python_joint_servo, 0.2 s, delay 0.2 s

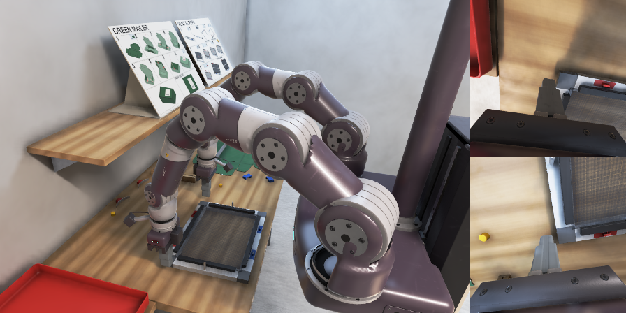R joints 17 54 21 78 0 27 -18, 491 -319 40, 1 0 -100, -2 100 0, 0. L joints -20 56 16 82 0 26 -159, 478 38 40, 0 0 -100, 2 -100 0, 0. Torso joints 825. Base. Camera 155 620 681, 22 -87 -44, -96 -26 4
right.servo_j([0.295, 0.939, 0.371, 1.355, 0.006, 0.466, -0.316])
right.gripper.move(0.000)
left.servo_j([-0.347, 0.979, 0.278, 1.435, -0.006, 0.450, -2.767])
left.gripper.move(0.000)
torso.move(0.825)
base.move(0.000, 0.000, 0.000)

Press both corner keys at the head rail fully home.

right.servo_j([0.293, 0.957, 0.370, 1.342, 0.009, 0.466, -0.316])
left.servo_j([-0.349, 1.004, 0.275, 1.411, -0.006, 0.452, -2.765])
